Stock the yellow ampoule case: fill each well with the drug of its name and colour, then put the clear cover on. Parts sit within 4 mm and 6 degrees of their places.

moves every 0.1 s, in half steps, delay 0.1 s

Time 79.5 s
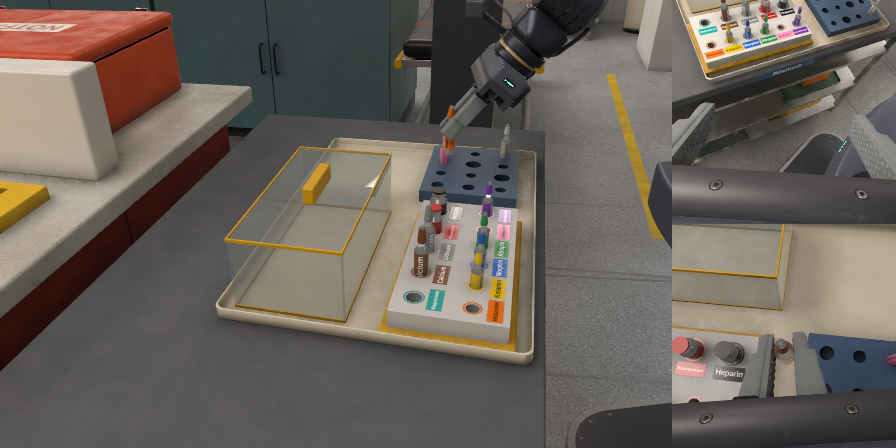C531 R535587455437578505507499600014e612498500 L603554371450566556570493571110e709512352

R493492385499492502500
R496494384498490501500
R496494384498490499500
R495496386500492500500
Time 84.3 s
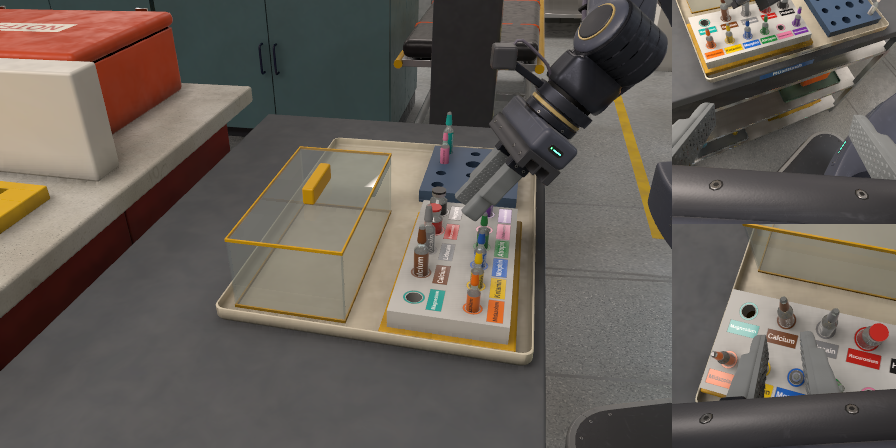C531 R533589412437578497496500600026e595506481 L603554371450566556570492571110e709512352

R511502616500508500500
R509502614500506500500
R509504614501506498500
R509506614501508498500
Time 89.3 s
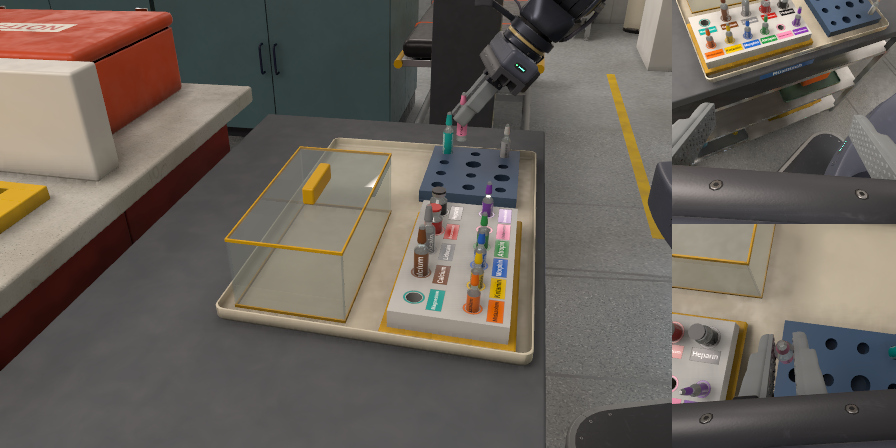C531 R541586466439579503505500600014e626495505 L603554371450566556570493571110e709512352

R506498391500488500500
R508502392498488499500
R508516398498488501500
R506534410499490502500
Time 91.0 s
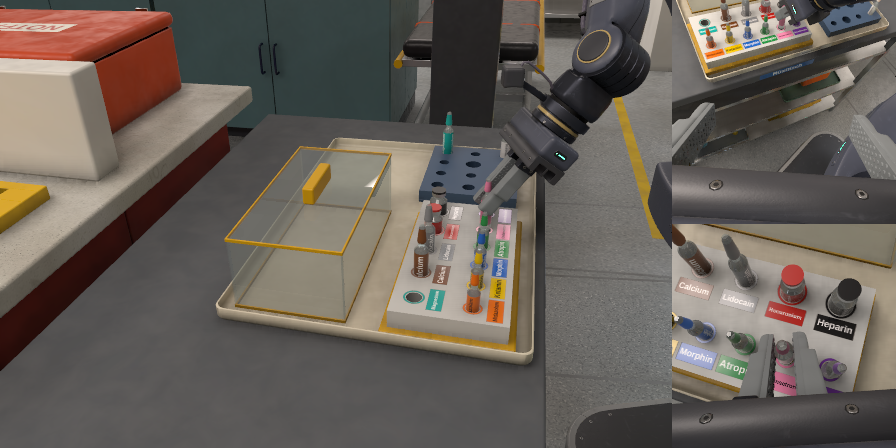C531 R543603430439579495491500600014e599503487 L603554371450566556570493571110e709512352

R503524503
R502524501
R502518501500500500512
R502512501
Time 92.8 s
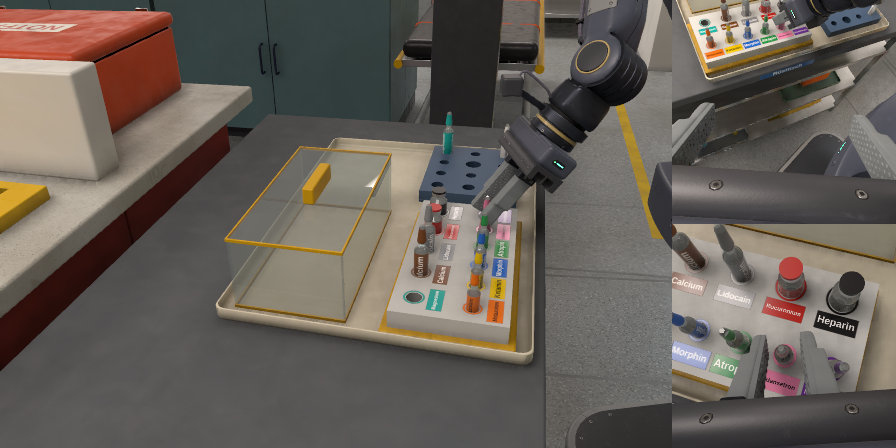C531 R543604430439579495491500600026e597504486 L603554371450566556570492571110e709512352

R501424538499506502500
R499444573499510502503
R499468598500514500500
R499486606500514500500
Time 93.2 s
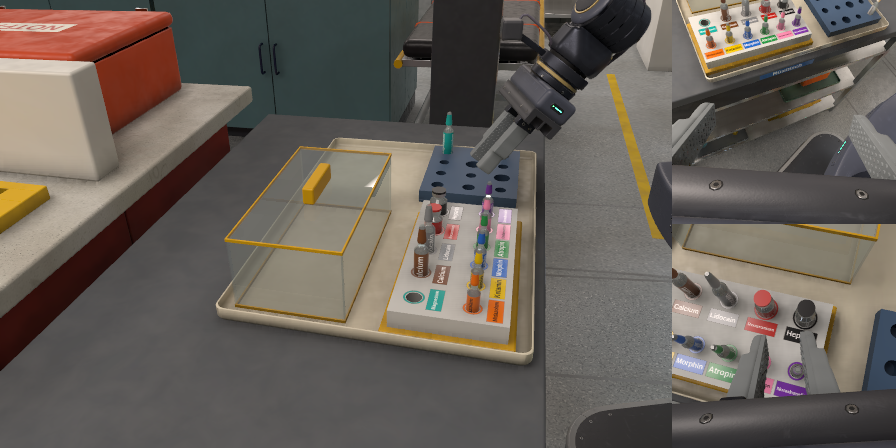C531 R543589440438579497496500600026e610498495 L603554371450566556570492571110e709512352

R500496611501514502500
R500498609501516502500
R500500609500516500500
R500502609500514500500
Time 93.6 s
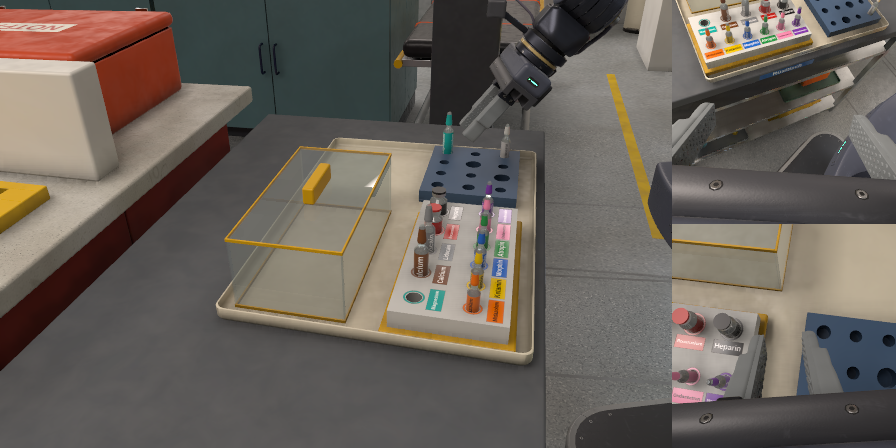C531 R543588466438578505508500600029e625495505 L603554371450566556570492571110e709512352

R500504611499516502500
R501504607501516502500
R500506609502516501500
R500506604500514500500
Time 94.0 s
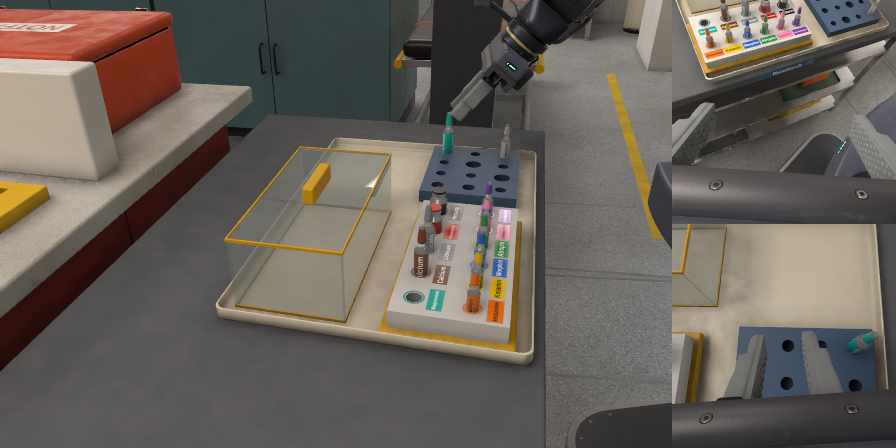C531 R543589487438578512518500598029e632494508 L603554371450566556570493571110e709512352

R500508590499512502500
R502510570501510502500
R501514546
R501516525500504500500
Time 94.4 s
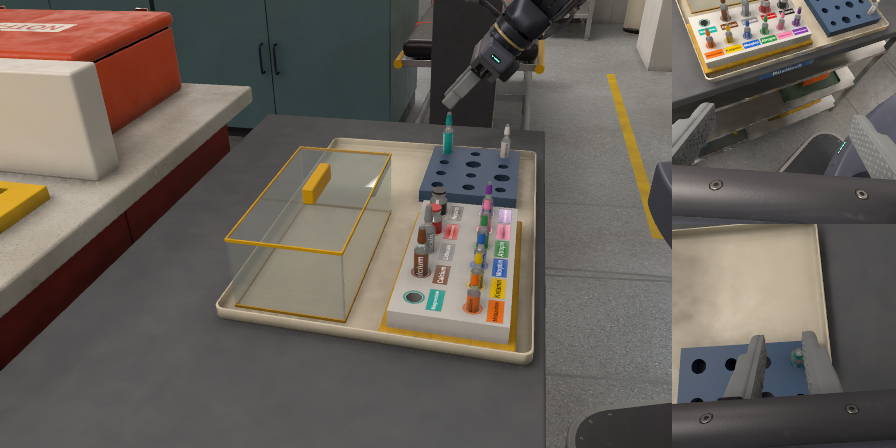C531 R543591505438577517526500597029e636494509 L603554371450566556570493571110e709512352

hold
hold
R501500498
hold
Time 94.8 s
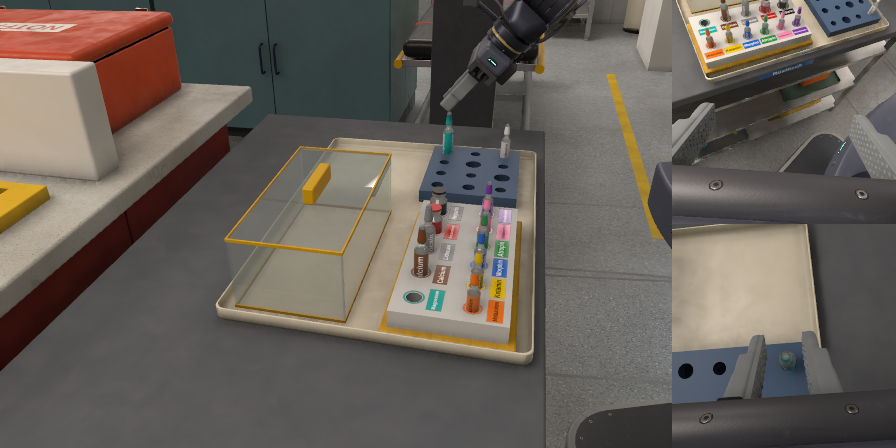C531 R543593507439577517527500596029e634495509 L603554371450566556570493571110e709512352

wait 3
R500498500
hold
hold
R500500500
hold
hold
R501518502
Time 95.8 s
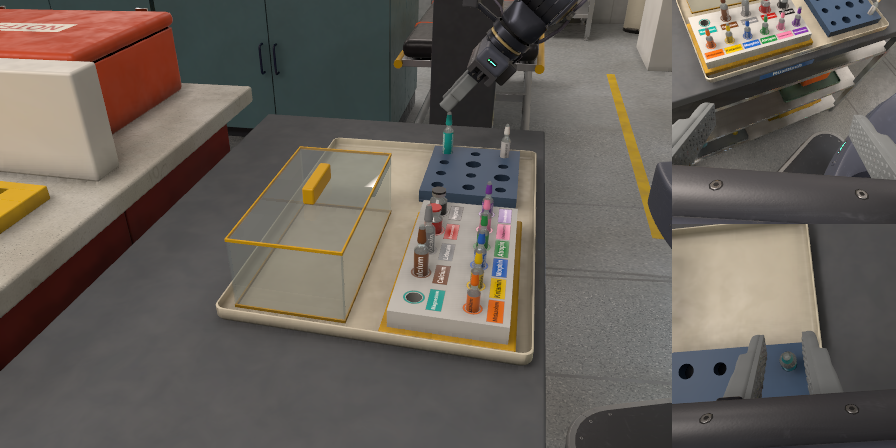C531 R542594506439577517527500596029e634495509 L603554371450566556570493571110e709512352

R501540502
R499558502
R500564500
R502554501
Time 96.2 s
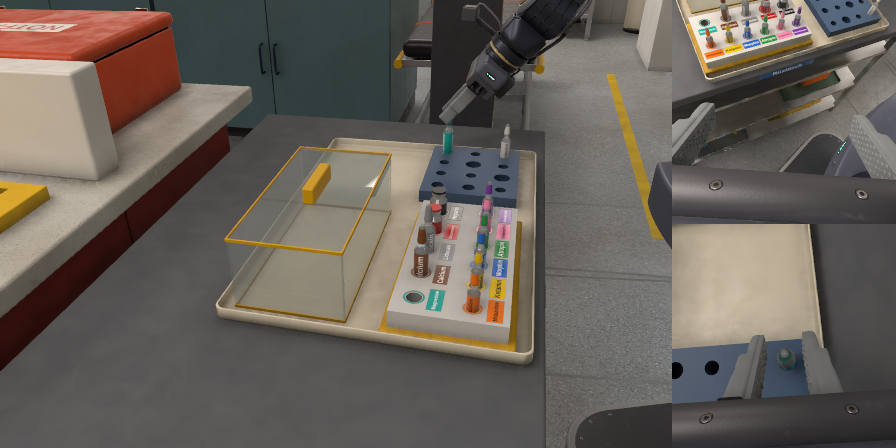C531 R542603507439577517527500596029e624498511 L603554371450566556570493571110e709512352

R502534499
R501514498
R500502500
hold
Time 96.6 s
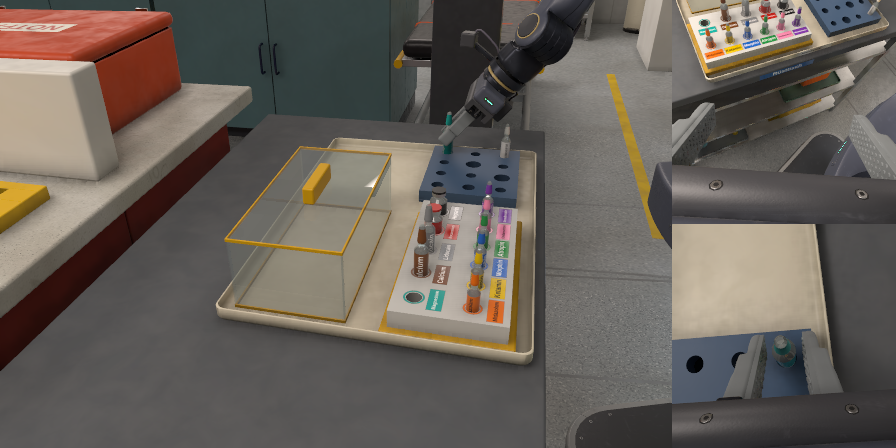C531 R543609507439577517527500596029e620500512 L603554371450566556570493571110e709512352

R502500501500500500485
hold
hold
hold
hold
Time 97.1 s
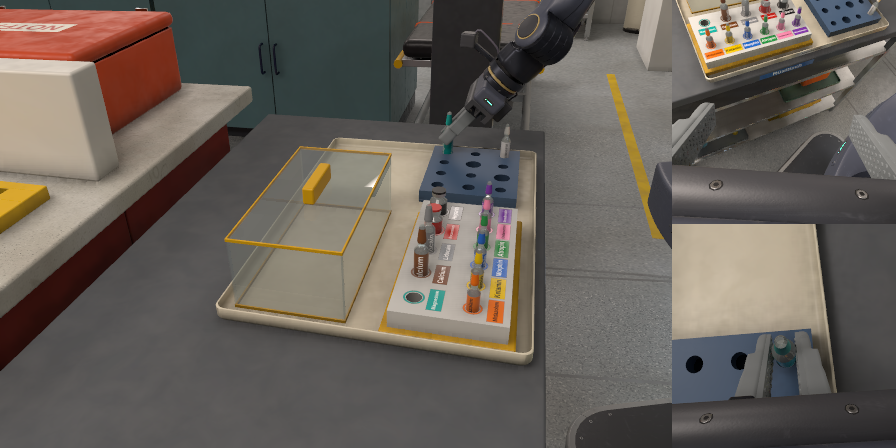C531 R543610507439577517527500596017e620500512 L603554371450566556570493571110e709512352

hold
R500480500
R500458500
R499432496
R499416489502498501500
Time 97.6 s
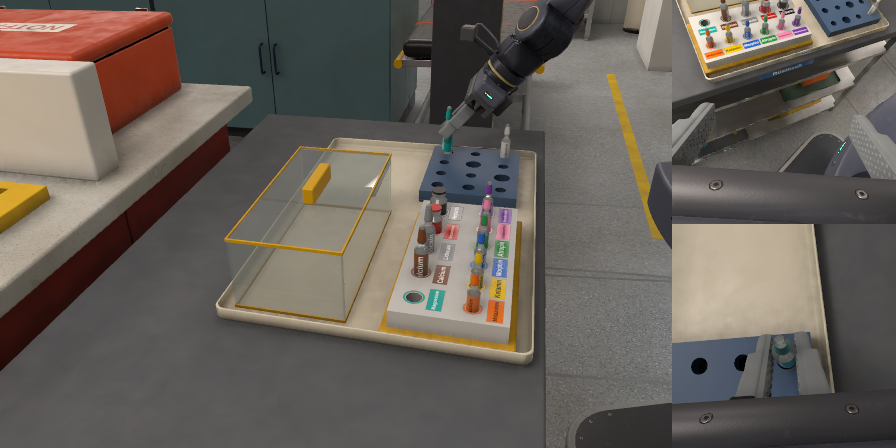C531 R542606507439577517527500596017e623498511 L603554371450566556570493571110e709512352

R492426456500494500500
R481448419500490500500
R474466394500486500500
R473476389500486500500
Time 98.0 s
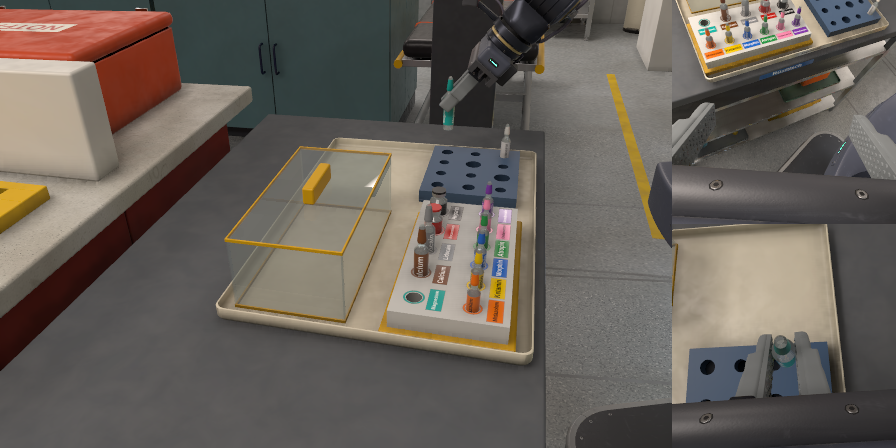C531 R540591497438577515523500597017e632495508 L603554371450566556570493571110e709512352

R475480390500486500500
R473480389500486500500
R475480390498486499500e447510482
R475482388500486500500
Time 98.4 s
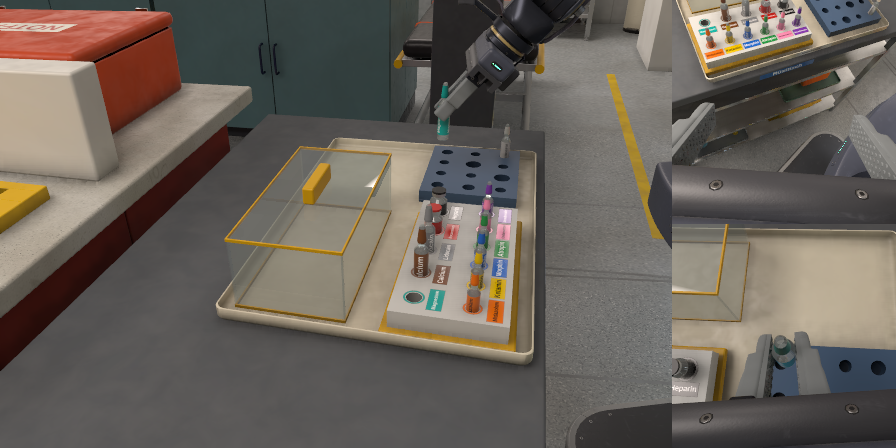C531 R534586474437577509513499599017e624495505 L603554371450566556570493571110e709512352

R474484392500486500500
R473482389499486502500
R474482392499486502500
R475484390498486499500
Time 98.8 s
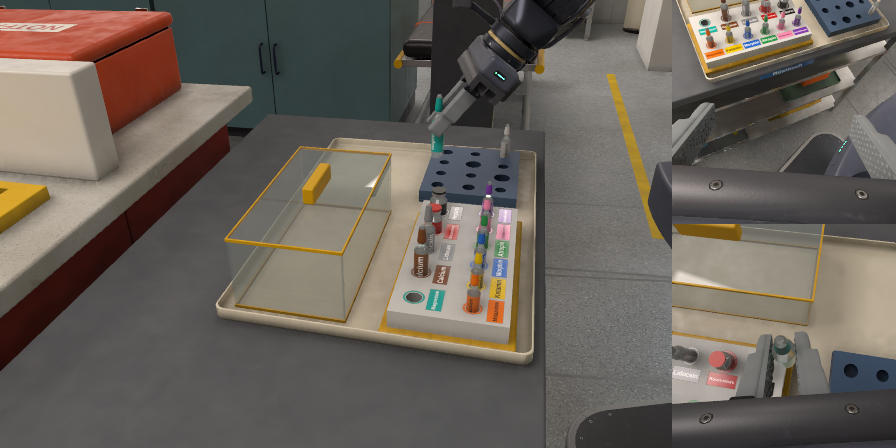C531 R529582450436577502503499600017e612498498 L603554371450566556570493571110e709512352

R475484390498486499500
R475484388499486502500
R475486390499486502500
R475488390499486502500
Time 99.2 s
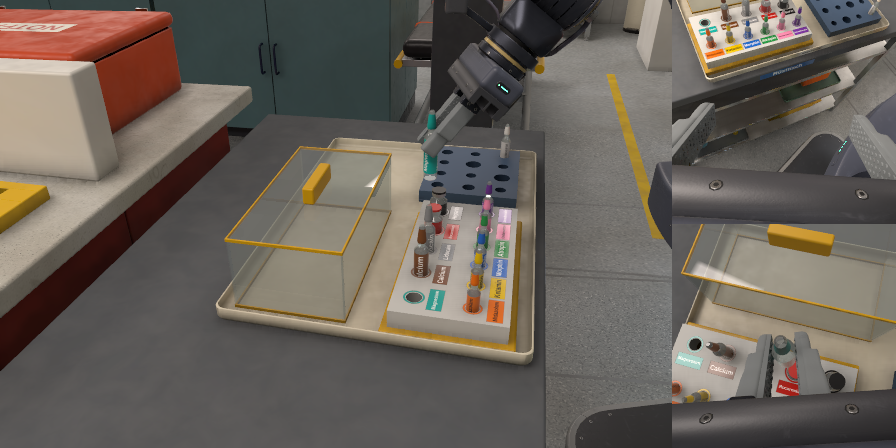C531 R523579426437577496493500600017e600502487 L603554371450566556570493571110e709512352

R475492388500486500500
R476500392500486500500
R481526411498488501500
R487558440499492502500
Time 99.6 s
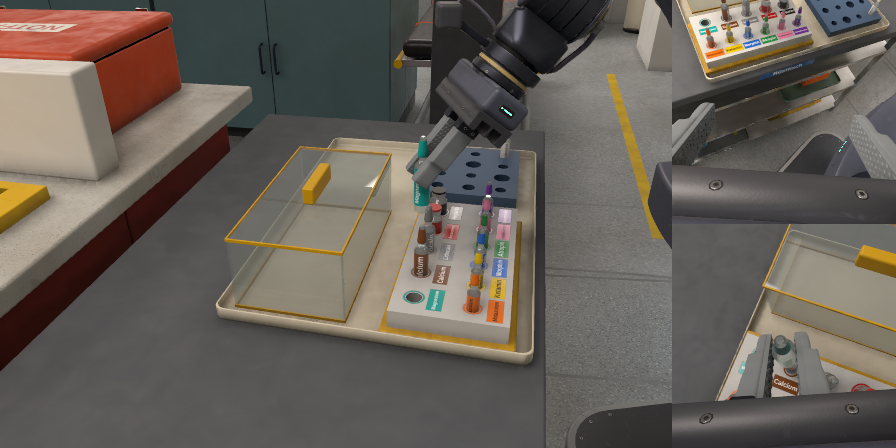C531 R517578401438578490483499599017e590510473 L603554371450566556570493571110e709512352

R492576470499496502500
R498576491
R501560502
R503540505
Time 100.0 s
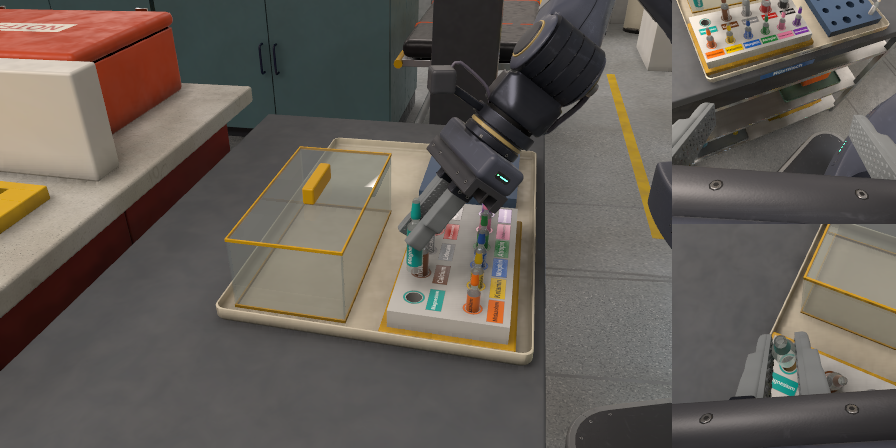C531 R515594393438577487479500598017e584517464 L603554371450566556570492571110e709512352

R503522503
hold
hold
R501496502
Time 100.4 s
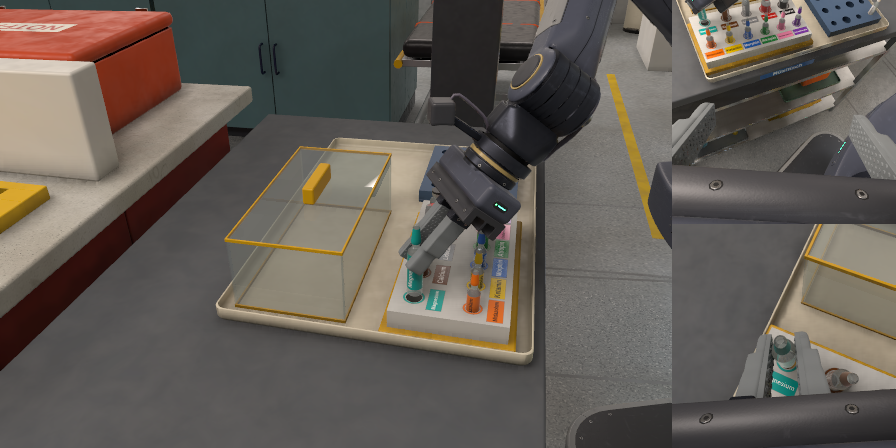C531 R515599393438577487479500598017e584518463 L603554371450566556570492571110e709512352

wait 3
R503496503
hold
hold
R501498502
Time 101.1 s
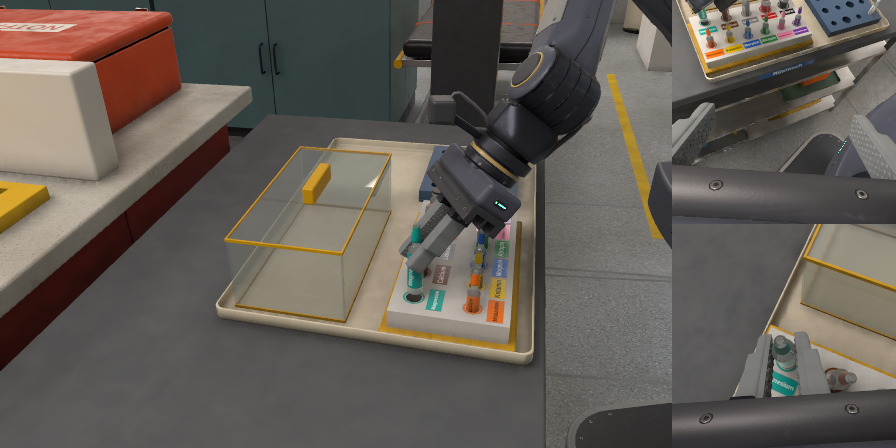C531 R515598393438577487479500598017e584518463 L603554371450566556570492571110e709512352

hold
R501500502
R501504502
R501508502
R501512502
R501516502
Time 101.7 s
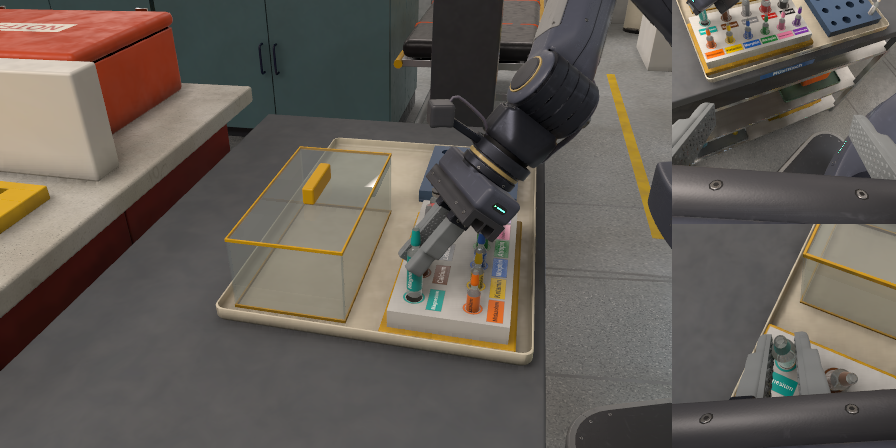C531 R515600393438577487479500598017e583518463 L603554371450566556570492571110e709512352

R501522502
R501524502
R502522501
R504514501500500500512
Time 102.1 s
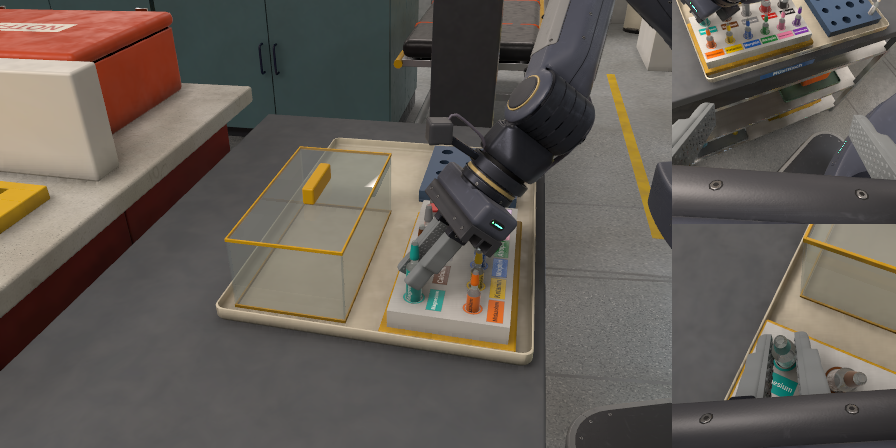C531 R515605393438577487479500598017e582520462 L603554371450566556570492571110e709512352

R504508501
R501502502
hold
hold
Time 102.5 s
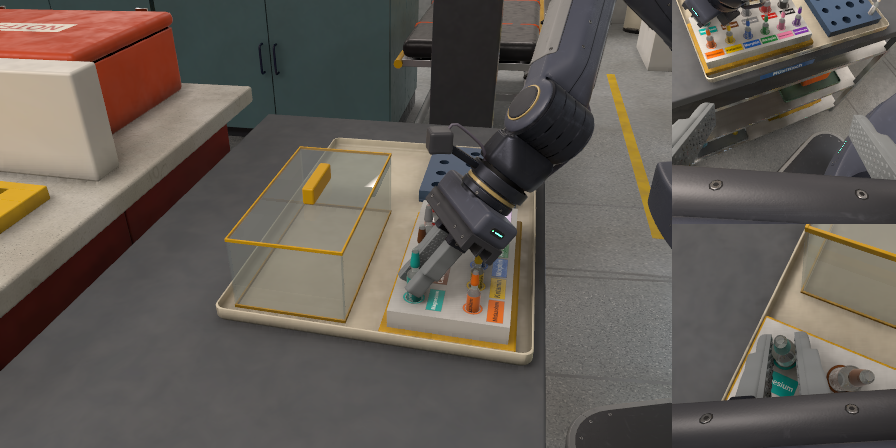C531 R515607393438577487479500598020e582521461 L603554371450566556570492571110e709512352

hold
hold
hold
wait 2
R502482501
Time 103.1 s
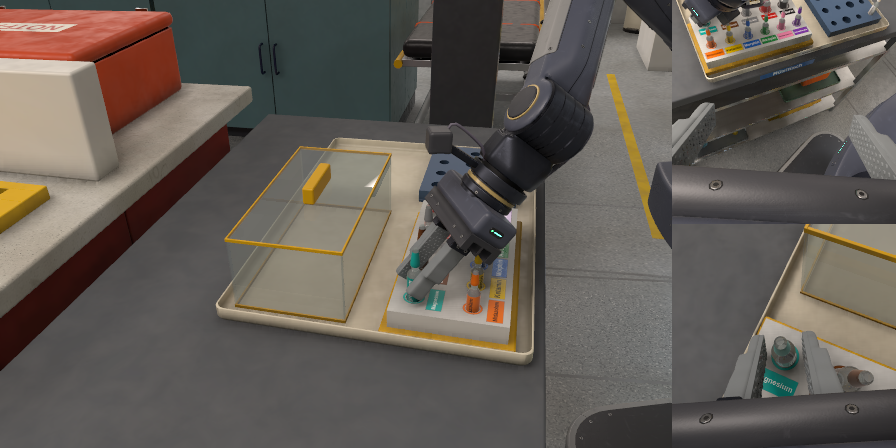C531 R515607393438577487479500598029e582521461 L603554371450566556570492571110e709512352

R502462501500500500540
R502436501500500500540
R500418506500500500540
R489412522499506502540
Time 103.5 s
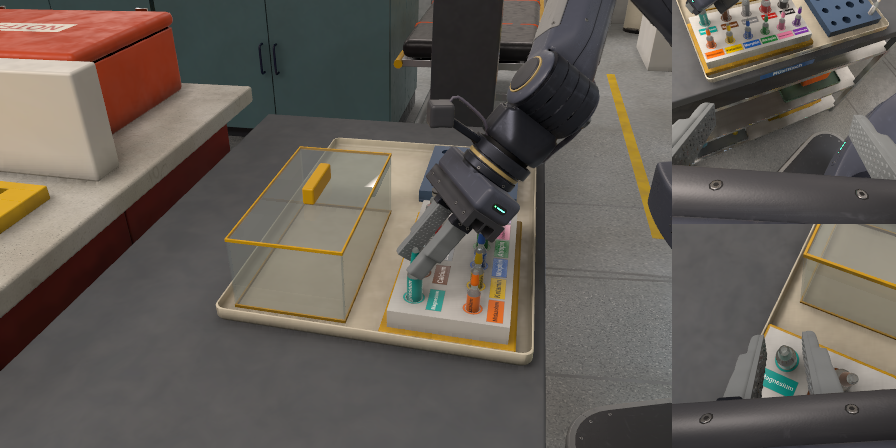C531 R515597393438577487479499598032e583519463 L603554371450566556570492571110e709512352

R473418542499514502540
R457438564500522500540
R448456580500526500537
R445466586499528502500
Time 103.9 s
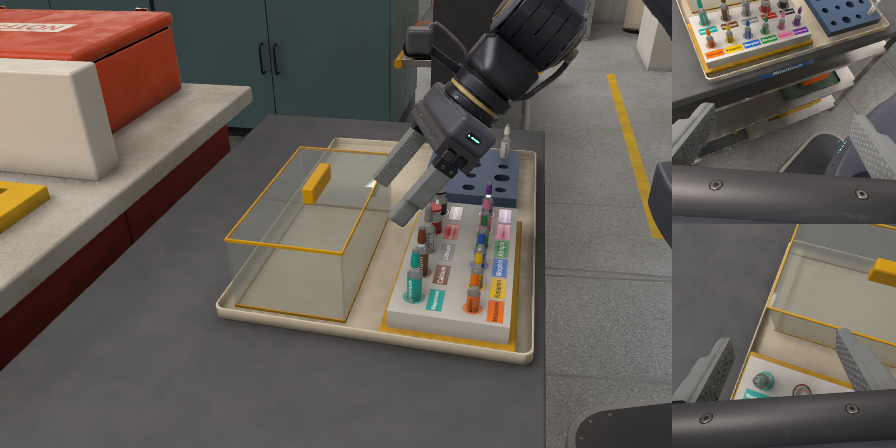C531 R507581405436577496493500600097e586514470 L603554371450566556570492571110e709512352

R442468589499530502500
R445474586499530502500
R445478584501530502500
R456482570501524502500
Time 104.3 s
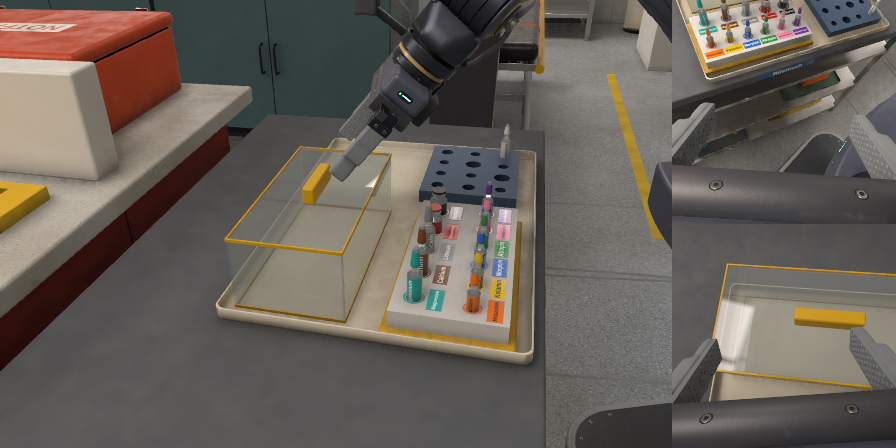C531 R494575424436576510516500599106e585515473 L603554371450566556570492571110e709512352

R466484559499518502500
R474486544499514502500
R484490526499510502500
R494496513
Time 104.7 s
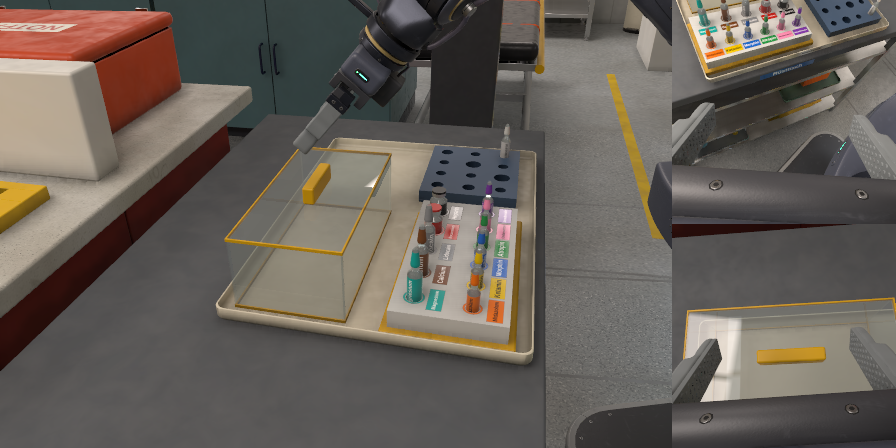C531 R488573433437576517526500597106e583516475 L603554371450566556570493571110e709512352

hold
R501498502
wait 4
R502500499
hold
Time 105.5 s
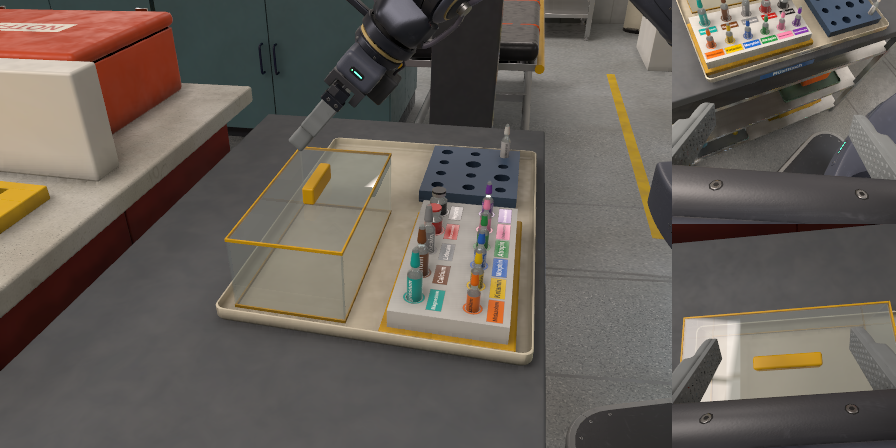C531 R488573434437575517527500596106e583517475 L603554371450566556570492571110e709512352

hold
hold
R501512502
R501530502
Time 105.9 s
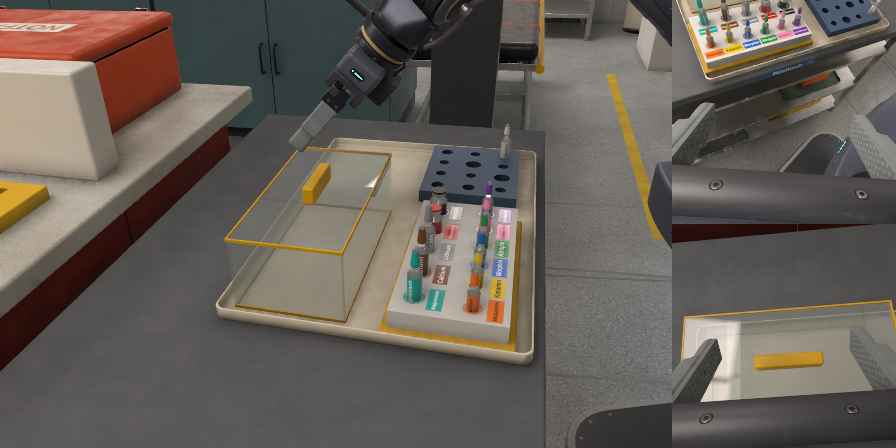C531 R488574433437575517527500596106e583517474 L603554371450566556570492571110e709512352

R501550504
R501566502500502500500
R501564502
R502556501
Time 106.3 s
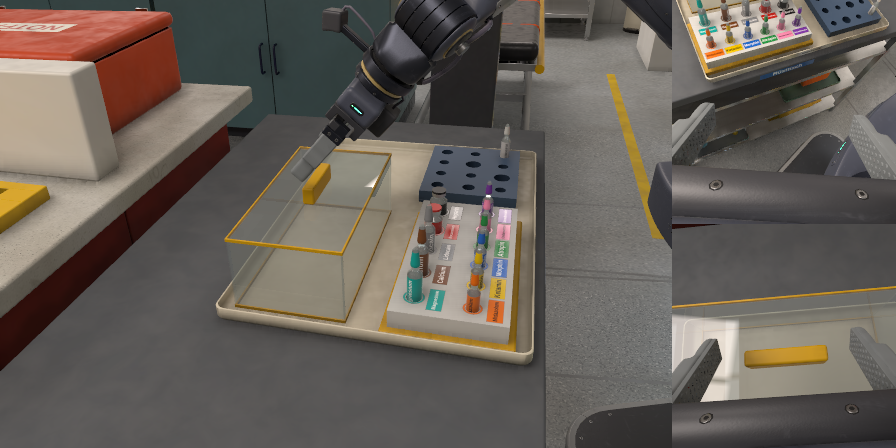C531 R487585434437575518528500596106e581519474 L603554371450566556570493571110e709512352

R501536502
R502524501
R502510501
hold
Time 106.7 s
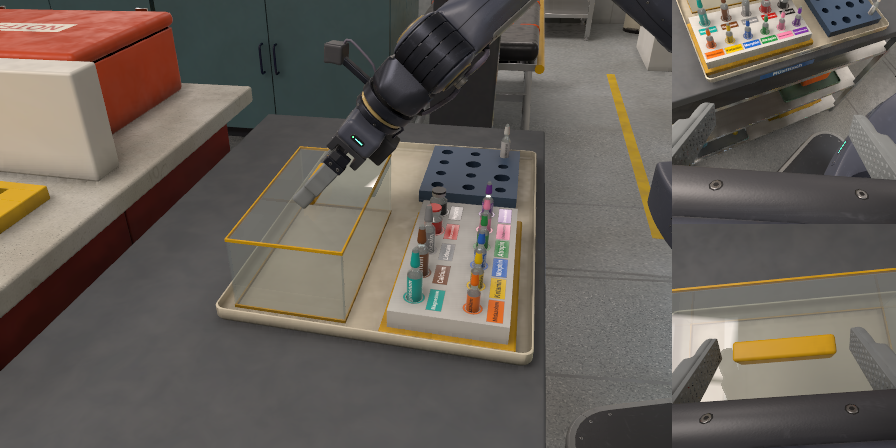C531 R487593434437575518528500596106e579522473 L603554371450566556570492571110e709512352

hold
R502498501500500500465
hold
hold
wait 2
